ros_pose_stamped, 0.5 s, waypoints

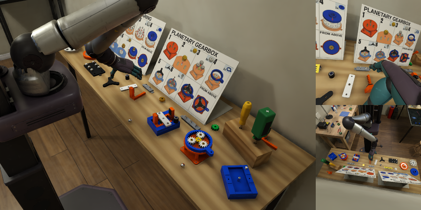R 432 173 115, 12 28 -95, 91 -41 0, 96, tips 15 -18 120, 21 109 123, 4 111 123, -12 112 118, -28 109 99. Base. Camera -17 -722 762, 44 63 -64, 82 -58 0
pose: {position: {x: 0.4322, y: 0.1725, z: 0.1150}, orientation: {x: -0.830, y: -0.535, z: -0.130, w: 0.087}}
gripper: {position: 0.0960}
thumb: {thumb_x: 0.0152, thumb_y: -0.0177, thumb_z: 0.1202}
index: {index_x: 0.0205, index_y: 0.1086, index_z: 0.1230}
middle: {middle_x: 0.0043, middle_y: 0.1113, middle_z: 0.1230}
ring: {ring_x: -0.0124, ring_y: 0.1123, ring_z: 0.1184}
little: {little_x: -0.0280, little_y: 0.1088, little_z: 0.0985}
base: {forward: 0.0000, left: 0.0000, turn_left: 0.000}

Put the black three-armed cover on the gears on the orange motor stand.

pose: {position: {x: 0.4190, y: 0.2956, z: 0.0551}, orientation: {x: -0.916, y: -0.351, z: -0.182, w: 0.070}}
thumb: {thumb_x: 0.0151, thumb_y: -0.0178, thumb_z: 0.1201}
index: {index_x: 0.0208, index_y: 0.1119, index_z: 0.1207}
ring: {ring_x: -0.0123, ring_y: 0.1125, ring_z: 0.1183}
base: {forward: 0.0000, left: 0.0002, turn_left: 0.000}
